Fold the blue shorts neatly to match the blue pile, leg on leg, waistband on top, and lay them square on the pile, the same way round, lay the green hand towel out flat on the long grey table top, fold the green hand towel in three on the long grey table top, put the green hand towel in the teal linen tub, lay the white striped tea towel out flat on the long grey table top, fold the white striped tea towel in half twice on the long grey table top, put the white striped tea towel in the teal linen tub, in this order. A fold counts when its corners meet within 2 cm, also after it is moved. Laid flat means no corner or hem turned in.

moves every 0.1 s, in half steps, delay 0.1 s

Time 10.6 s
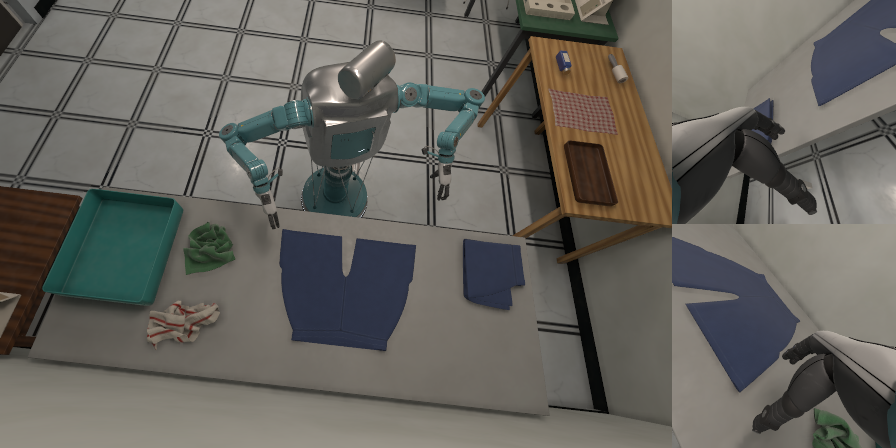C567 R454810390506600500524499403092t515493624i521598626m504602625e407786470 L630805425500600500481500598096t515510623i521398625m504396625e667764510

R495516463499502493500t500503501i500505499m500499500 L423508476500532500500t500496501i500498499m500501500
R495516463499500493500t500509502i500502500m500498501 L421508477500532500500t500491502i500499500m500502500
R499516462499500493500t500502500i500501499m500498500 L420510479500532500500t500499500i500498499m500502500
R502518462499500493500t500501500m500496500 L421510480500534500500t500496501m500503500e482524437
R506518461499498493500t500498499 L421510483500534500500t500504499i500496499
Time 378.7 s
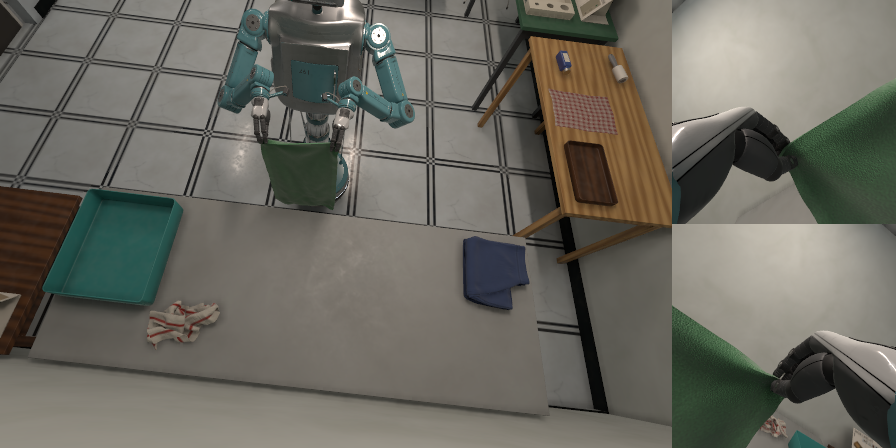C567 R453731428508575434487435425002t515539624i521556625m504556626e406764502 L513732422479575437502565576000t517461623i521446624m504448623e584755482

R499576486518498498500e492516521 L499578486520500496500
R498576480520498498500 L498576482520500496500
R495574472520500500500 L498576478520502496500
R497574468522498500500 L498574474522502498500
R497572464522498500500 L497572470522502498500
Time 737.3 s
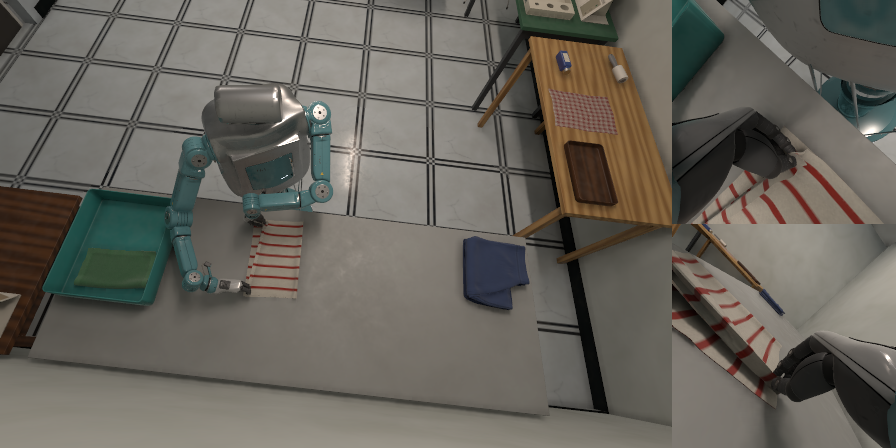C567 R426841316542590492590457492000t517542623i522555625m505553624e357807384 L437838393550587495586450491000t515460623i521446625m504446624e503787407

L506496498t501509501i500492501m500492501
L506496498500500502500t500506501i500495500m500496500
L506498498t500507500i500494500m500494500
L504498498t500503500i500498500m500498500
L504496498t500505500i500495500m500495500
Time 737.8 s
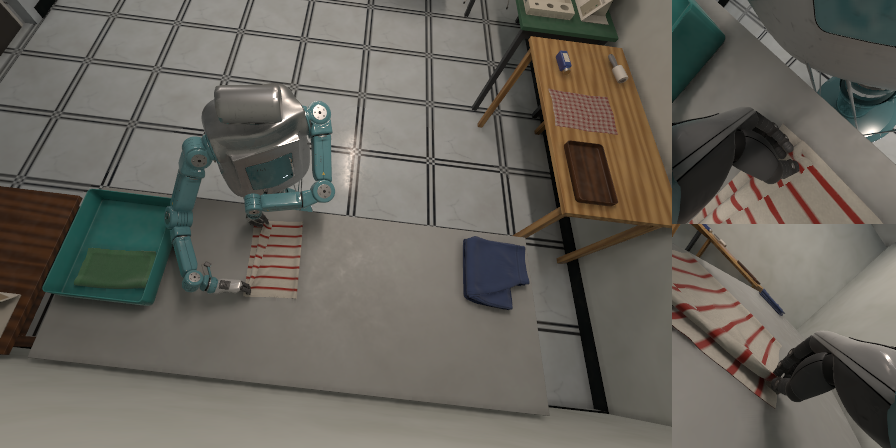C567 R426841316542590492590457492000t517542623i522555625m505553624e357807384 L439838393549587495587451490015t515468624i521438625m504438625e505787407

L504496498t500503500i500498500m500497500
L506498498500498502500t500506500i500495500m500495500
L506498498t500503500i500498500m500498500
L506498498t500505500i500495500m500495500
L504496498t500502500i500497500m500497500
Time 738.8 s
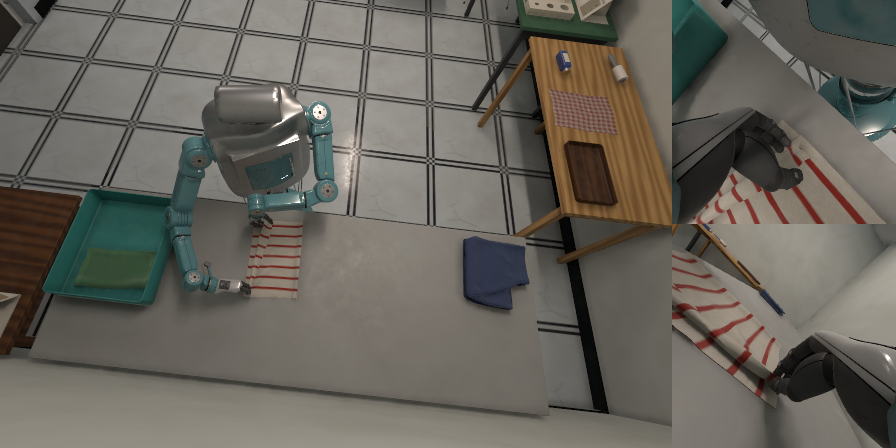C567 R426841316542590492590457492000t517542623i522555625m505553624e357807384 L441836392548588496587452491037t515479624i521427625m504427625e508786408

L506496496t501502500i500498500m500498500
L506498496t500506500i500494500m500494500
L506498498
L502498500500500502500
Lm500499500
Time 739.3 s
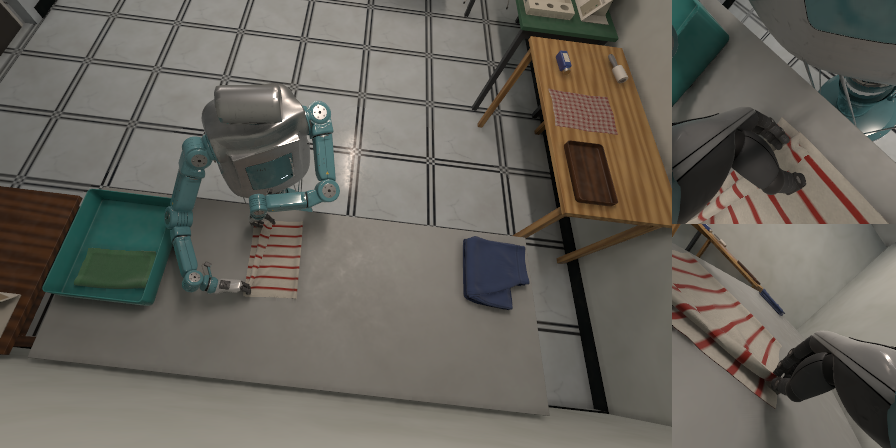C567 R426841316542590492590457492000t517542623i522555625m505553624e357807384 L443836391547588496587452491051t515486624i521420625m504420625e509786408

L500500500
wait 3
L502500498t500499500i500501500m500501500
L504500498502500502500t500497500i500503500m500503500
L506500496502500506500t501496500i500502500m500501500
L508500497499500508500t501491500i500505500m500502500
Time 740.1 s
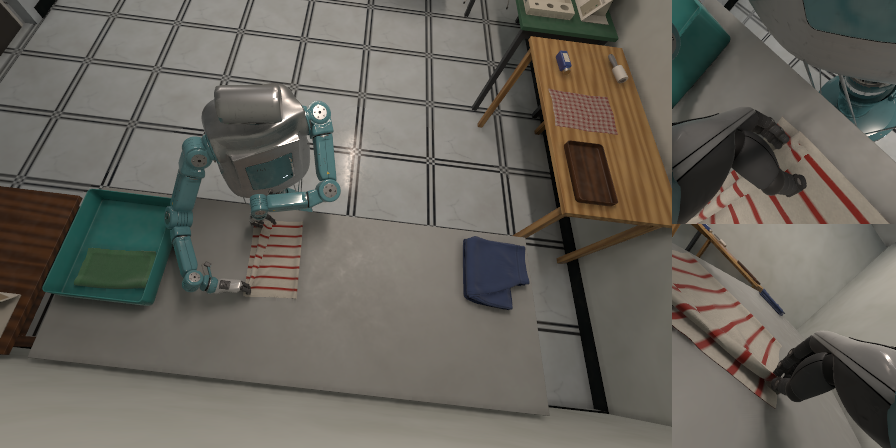C567 R426841316542590492590457492000t517542623i522555625m505553624e357807384 L443835391546589496588454491053t515488624i521419625m504419625e510786408

L510500495499500508500t500497500i500503500m500504500
L511500493501500510500t500496500i500503500m500503500
L511500493501500512500t499500500
L511500493501500514500t500497500i500505500m500505500
L513502493501500514500t500497500
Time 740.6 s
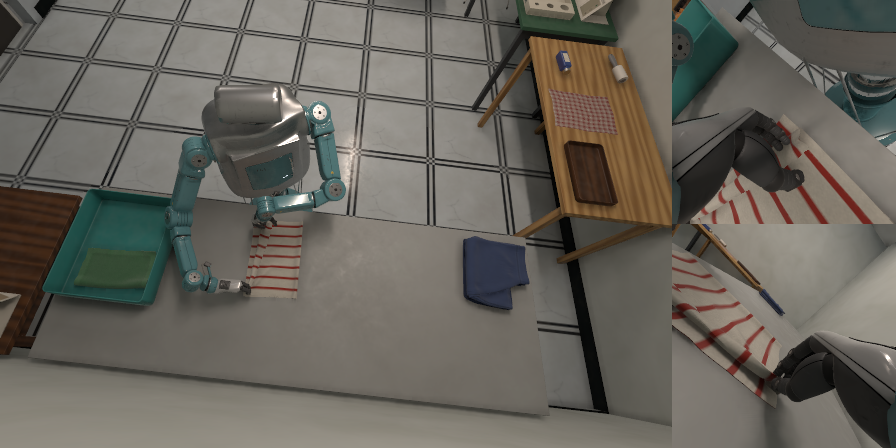C567 R426841316542590492590457492000t517542623i522555625m505553624e357807384 L445835390538592496592462491043t515481624i521424625m504423625e516788410

L511502491501500514500t500496500i500504500m500505500
L511502491503500516500t500496500i500504500m500504500
L513502491503500516500t500496500i500504500m500505500
L513502491503500518500t500496500i500504500m500505500
L513504491501500518500t500496500i500504500m500505500
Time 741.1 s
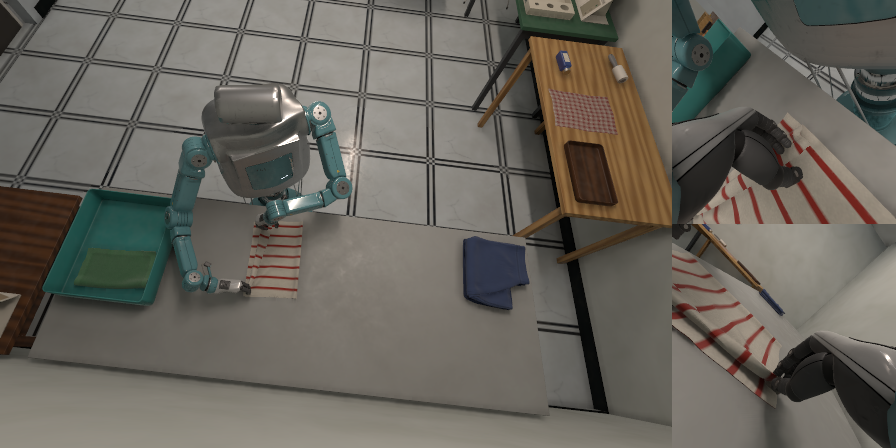C567 R426841316542590492590457492000t517542623i522555625m505553624e357807384 L448836387525597498596475490031t515476624i521431625m504430625e522791414

L513512491501500518500t500496500i500504500
L513518491503500520500t500496500i500504500m500504500
L511522489503500518500t500498500i500501500m499500500
L509524491501500516500t500496499i500503499m500502499
L506520494501500512500t500499500i500502500m500502500
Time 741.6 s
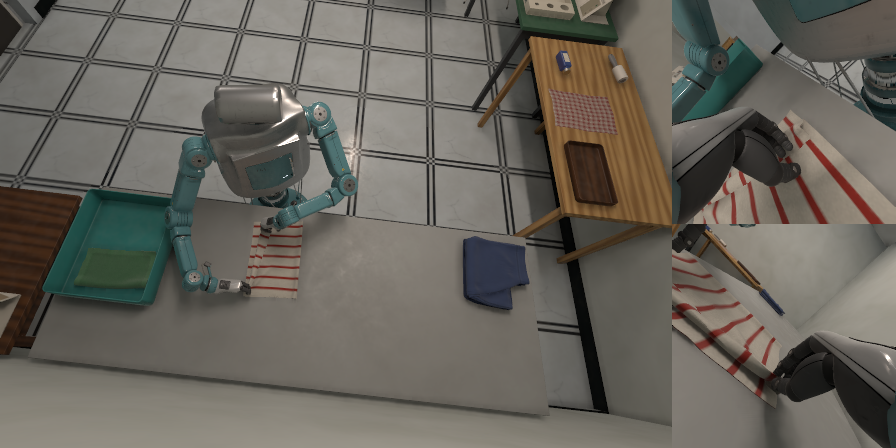C567 R426841316542590492590457492000t517542623i522555625m505553624e357807384 L450839385509600500599491490020t515471624i521436625m504436625e528795420

L506516496501500510500t500497500m500501500
Lt500491498i500505499m500503499
Lt500499500i500501500m500501500
L500500500t500498500i500502500m500501500
Lt499504501i500498501m500499501
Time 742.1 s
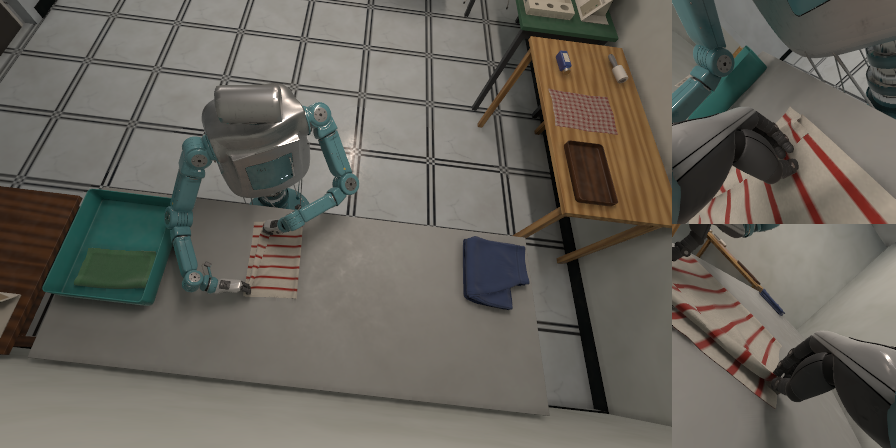C567 R426841316542590492590457492000t517542623i522555625m505553624e357807384 L451843384501600501599500490010t516465623i521440624m504439624e530798423

hold
L500502500
L500504500500500502500t500501500
L500504500
L500504500500500502500
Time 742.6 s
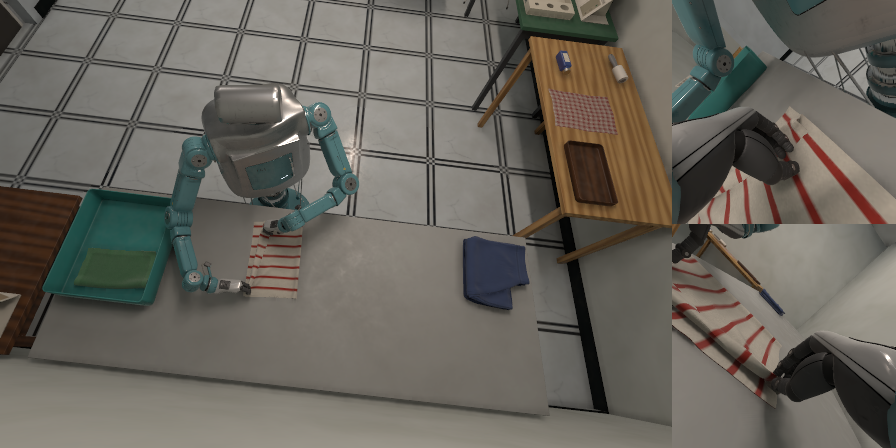C567 R426841316542590492590457492000t517542623i522555625m505553624e357807384 L451843384500600500599500490015t515468624i521439625m504438625e530798423

L500504500
L500504500500500502500
L500504500
L500506500
L500506500500500502500
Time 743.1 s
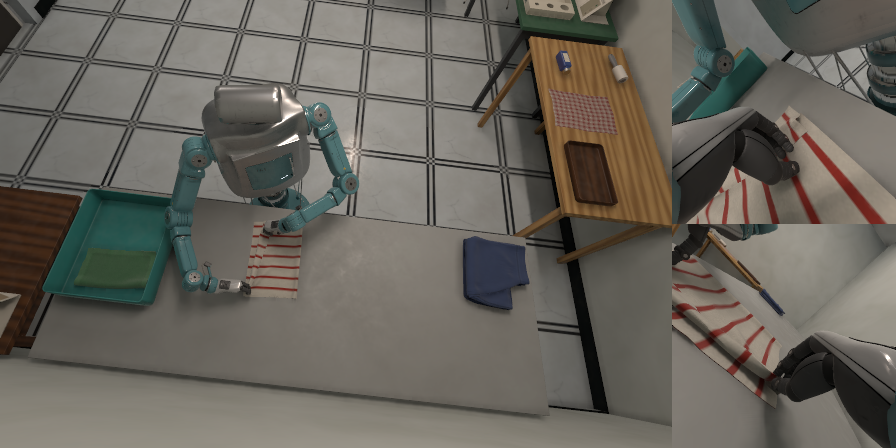C567 R426841316542590492590457492000t517542623i522555625m505553624e357807384 L451844384499600500599501490015t515468624i521439625m504438625e530799424

L500504500
L502504500
L502506500500500502500
L500500500500500500500
hold
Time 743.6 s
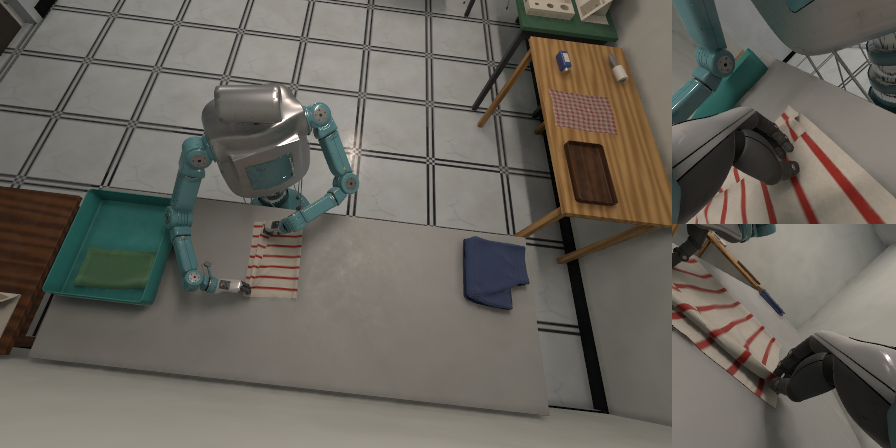C567 R426841316542590492590457492000t517542623i522555625m505553624e357807384 L451845384497600500599503490015t515468624i521439625m504438625e530799425

L500500500500500500500t500500501
L500500500
hold
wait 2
Lt501503500i500497500m500498500
L496502500t501501499i500499500m500501500
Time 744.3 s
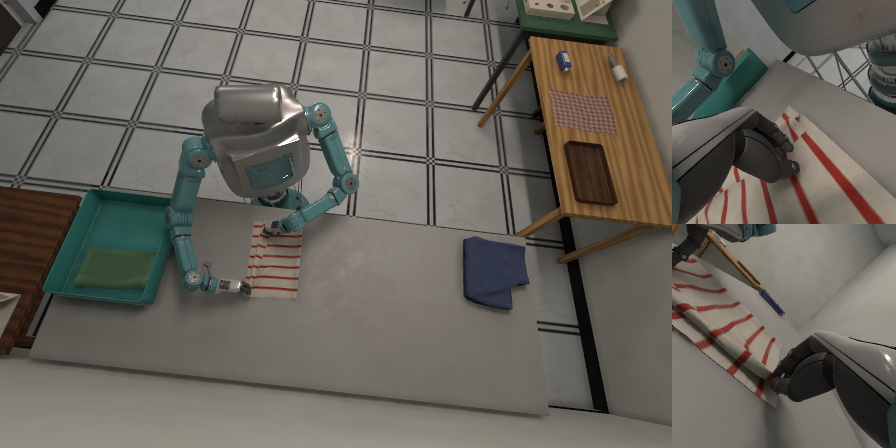C567 R426841316542590492590457492000t517542623i522555625m505553624e357807384 L451845384497600500599503490015t515468625i521439625m504438625e530799425

L494502500t501506499i500496500m500496500
Lt500503500i500499500m500499500
L496502502t500507500i500495500m500494500
L494502502t500504500i500499500m500499500
L494502502t500509500i500494500m500494500
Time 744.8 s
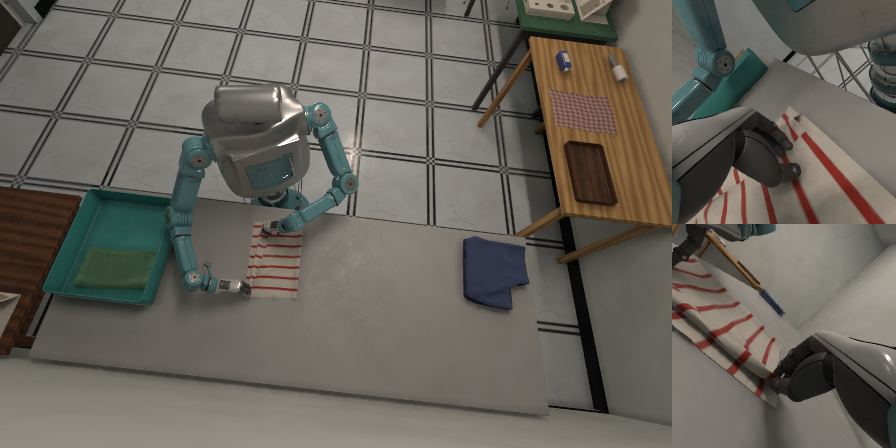C567 R426841316542590492590457492000t517542623i522555625m505553624e357807384 L450845384497600500599503490022t515472624i521435625m504435625e529799424

L496502500t500505500i500498500m500499500
L496502500t500509500i500493500m500493500
L496502500t500506500i500498500m500498500
L494502500t500510500i500494500m500494500
L494502502t500507501i500498500m500498500
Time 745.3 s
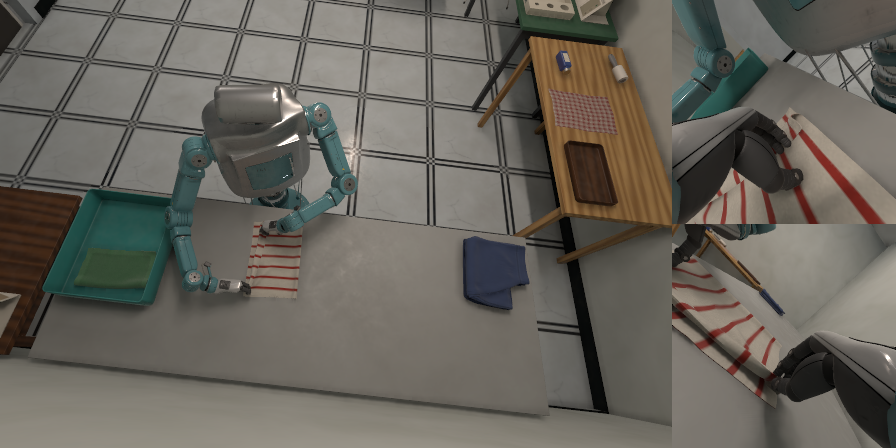C567 R426841316542590492590457492000t517542623i522555625m505553624e357807384 L449845384497600500599503490036t515480623i521429625m504429625e528800424

L496502502t500510500i500494500m500493500
L496502502t501506501i500498500m500497500
L496502500t501508500i500495500m500495500
L496502500t501504500i500498500m500498500
L496502500t501506500i500495500m500495500
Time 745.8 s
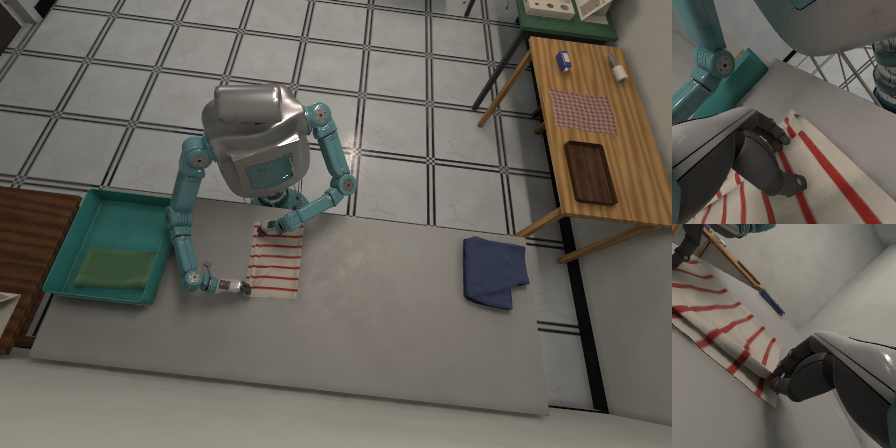C567 R426841316542590492590457492000t517542623i522555625m505553624e357807384 L447845384497600500599503490050t515489624i521424625m504423625e527800423

L496502502t501503500i500498500m500498500
L496502502t501505500i500495500m500495500
L494502500t501503500i500498500m500498500
L494502500t501505500i500495500m500495500
L496502502
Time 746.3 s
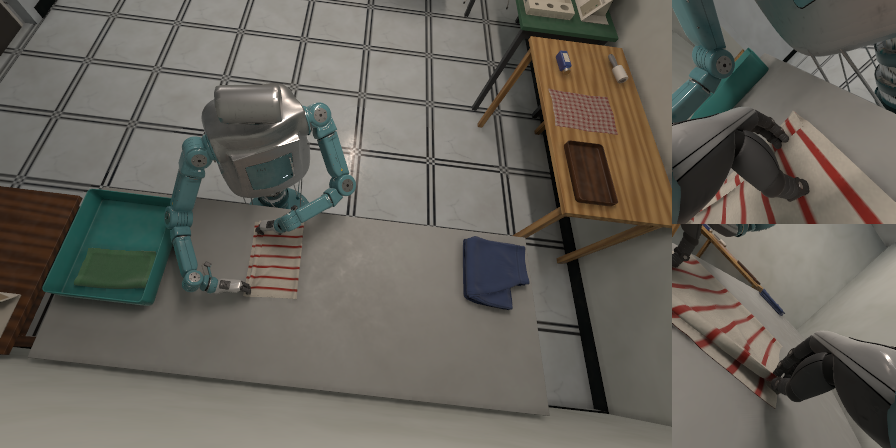C567 R426841316542590492590457492000t517542623i522555625m505553624e357807384 L446845384497600500599503490062t515495624i521418625m504417625e526800423

L496502502t500502500
Lt500501500
Lt501499500
Lt501498501
Li500498500m500498500
L500500500
L498502500i500498500m500498500
L496502502t501500500i500497500m500497500
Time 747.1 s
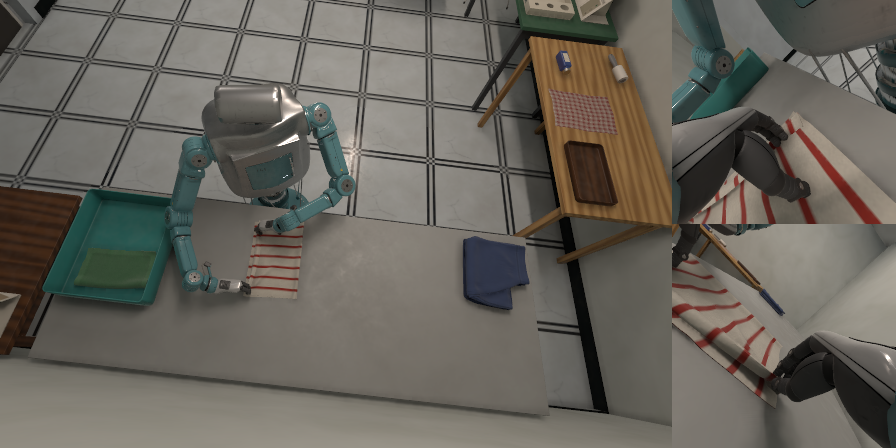C567 R426841316542590492590457492000t517542623i522555625m505553624e357807384 L445845384498600500599502490068t515496625i521413625m504413625e526800423

L494500502502498502500
L494500502t500502500i500497500m500497500
Lt500501500
L496502502500500502500t500503500i500496500m500496500
L494502500t500501500i500499500m500499500
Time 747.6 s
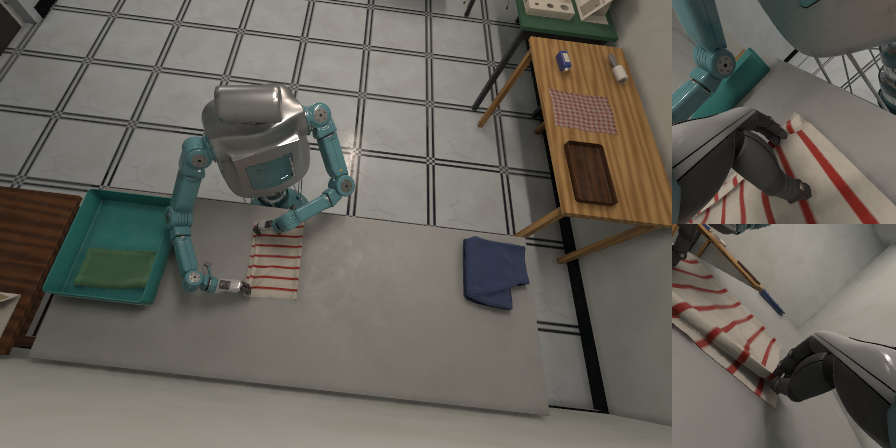C567 R426841316542590492590457492000t517542623i522555625m505553624e357807384 L444845385497600501600503491074t515498624i521410625m504410625e525800423

L494500500500500502500t501504500i500496500m500496500
L496500500t501502500i500499500m500499500
L496502502500500504500t500505500i500496500m500496500
L496502502t500502500i500499500m500499500
L496500500t500505499i500496500m500495500
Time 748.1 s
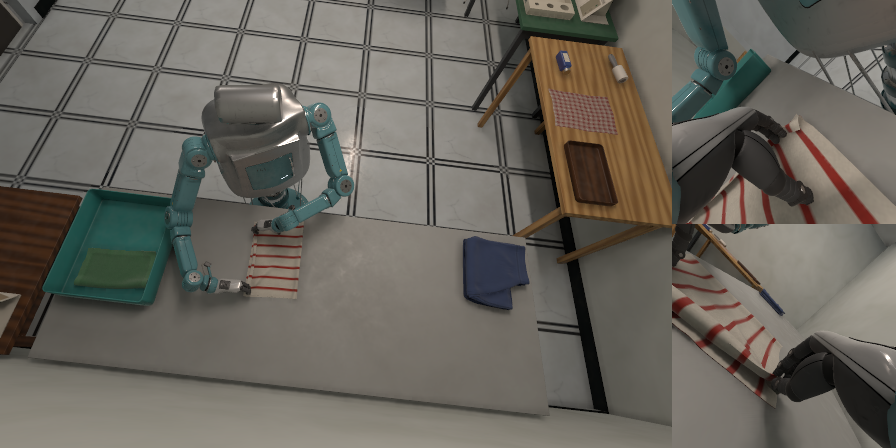C567 R426841316542590492590457492000t517542623i522555625m505553624e357807384 L443845385495600501599505491084t515504624i522405626m504405625e525801423

L496502500500500502500t501503499i500498500m500498500
L496500500t501506499i500496500m500495500
L496500502502500504500t500503500i499498500m500499500
Lt501504499i499496500m500495500
L496502500500500504500t501500500i500498500m501499500
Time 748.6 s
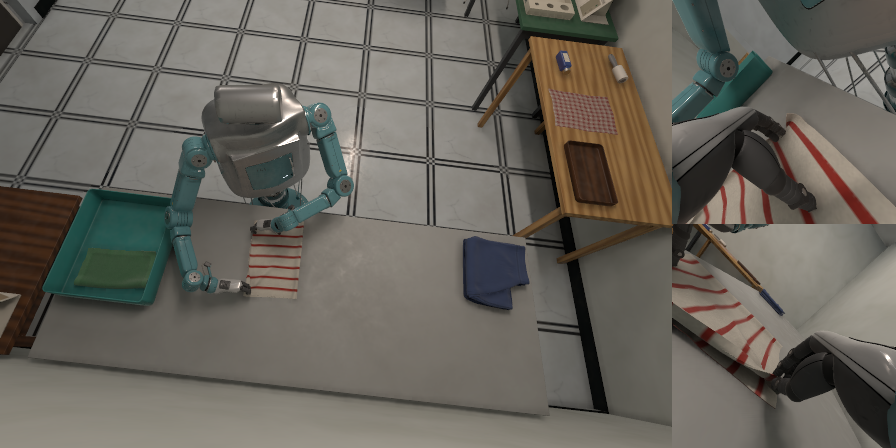C567 R426841316542590492590457492000t517542623i522555625m505553624e357807384 L442845385493600501599507491094t515510623i521400625m504401625e524801423

L496502500t501501499i500497499m501494500
L496500502500500504500t500498501i500499500m501498500
L496500502t501500500i500496499m500493500
L496500500502500504500t501499500m500496500
Lt501498500m500498500
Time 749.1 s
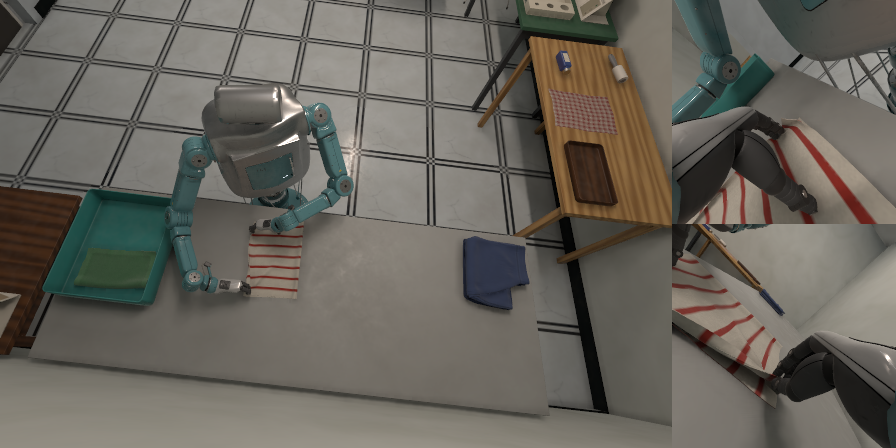C567 R426841316542590492590457492000t517542623i522555625m505553624e357807384 L441844385491600501599509491096t515512623i521396625m504396626e524802424

L498502500t500497500
Lt500496501
hold
Lt500497501
hold
Lt500497500
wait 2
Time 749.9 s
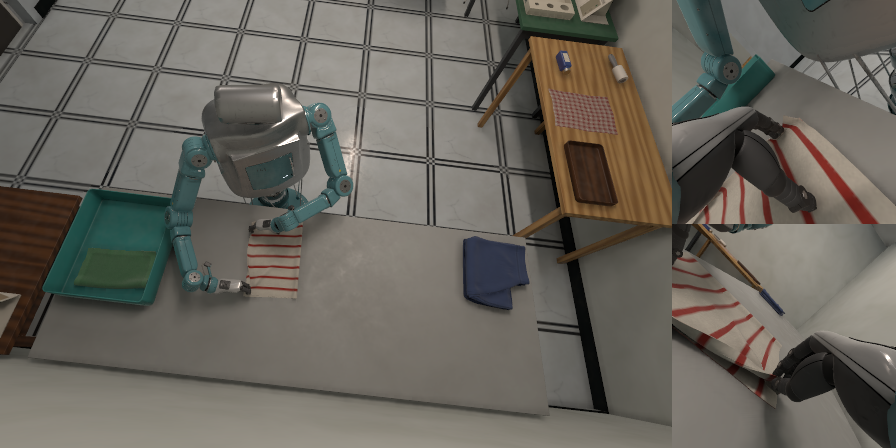C567 R426841316542590492590457492000t517542623i522555625m505553624e357807384 L440844385490600501599510491096t516510623i521394624m504394625e524802424

hold
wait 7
R498502500502500506500 L500502500500500498500
R498504502501500512500 L498504500498502496500
R496506502501500516500 L498504500498502496500
R496506502501500516500 L498502500498500496500
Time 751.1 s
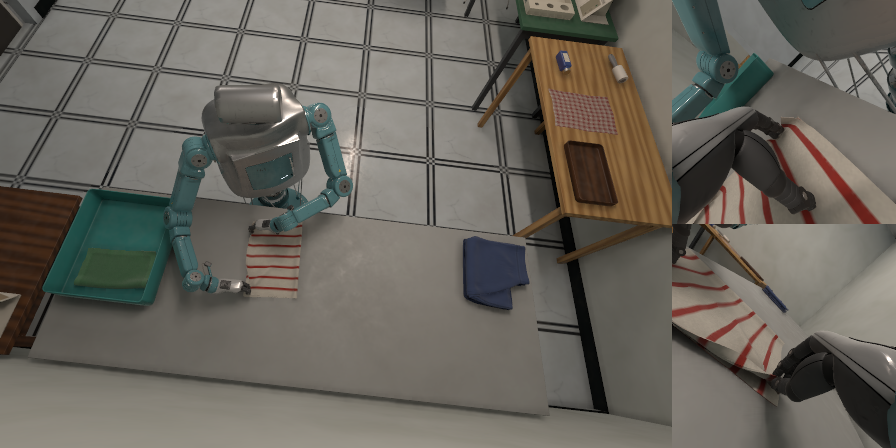C567 R426842316538592493592461492000t517542623i522555625m505553624e357806383 L440845385492600501599508490096t516508622i521394624m504394625e523802423

R496504500501500516500 L498502500500500496500
R496504502503500516500 L498502500500500496500
R492502501503500516500 L498502500500500496500
R490500501501502516500 L498502500498500496500
R490500501501502514500t500509496i498492497m500498499
